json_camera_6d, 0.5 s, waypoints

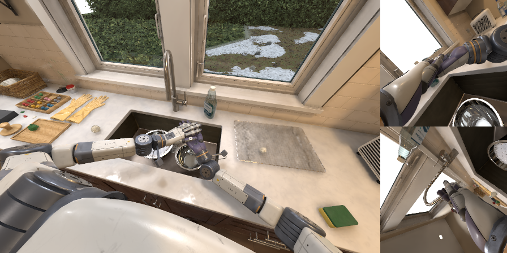R 13 -17 582, -22 -90 -38, -42 -26 87, 30, tips 56 104 74, 27 143 97, 4 155 101, -17 142 101, -39 121 88. L -12 81 656, 52 33 79, -71 68 18, 29, tips 56 -104 75, 26 -141 100, 5 -154 101, -18 -144 98, -39 -121 88. Base. Head 22 48. Camera 1549, 0 -67 -74
{"right": {"position": [0.013, -0.017, 0.582], "rotation": [0.877, -0.356, 0.322, -0.424, -0.262, 0.867], "gripper": 0.030, "thumb": [0.056, 0.104, 0.074], "index": [0.027, 0.143, 0.097], "middle": [0.004, 0.155, 0.101], "ring": [-0.017, 0.142, 0.101], "little": [-0.039, 0.121, 0.088]}, "left": {"position": [-0.012, 0.081, 0.656], "rotation": [0.479, 0.655, -0.585, -0.708, 0.682, 0.184], "gripper": 0.029, "thumb": [0.056, -0.104, 0.075], "index": [0.026, -0.141, 0.100], "middle": [0.005, -0.154, 0.101], "ring": [-0.018, -0.144, 0.098], "little": [-0.039, -0.121, 0.088]}, "base": [0.000, 0.000, 0.000], "head": [0.385, 0.839]}

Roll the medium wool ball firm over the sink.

{"right": {"position": [0.013, -0.017, 0.581], "rotation": [0.878, -0.357, 0.319, -0.423, -0.264, 0.867], "gripper": 0.030, "thumb": [0.056, 0.104, 0.074], "index": [0.027, 0.143, 0.097], "middle": [0.005, 0.154, 0.101], "ring": [-0.017, 0.145, 0.097], "little": [-0.040, 0.123, 0.085]}, "left": {"position": [-0.023, 0.108, 0.634], "rotation": [0.480, 0.652, -0.587, -0.708, 0.683, 0.179], "gripper": 0.028, "thumb": [0.055, -0.104, 0.075], "index": [0.027, -0.146, 0.093], "middle": [0.004, -0.152, 0.103], "ring": [-0.018, -0.145, 0.098], "little": [-0.040, -0.123, 0.085]}, "base": [0.000, 0.000, 0.000], "head": [0.385, 0.839]}
